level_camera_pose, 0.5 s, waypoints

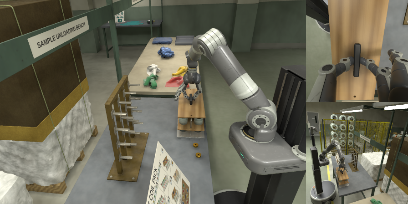R 219 704 1267, -3 99 -13, -99 -2 14, 11, tips 0 -19 175, 30 97 176, 0 15 178, -30 99 175. Base. Camera 902, -3 50 87, 100 5 0
R555676567497599487401498514011t500500500i500500500m500500500r500500500 B500500500

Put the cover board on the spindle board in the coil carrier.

R555677567495599487401497515001t500521491i500499500m500467482
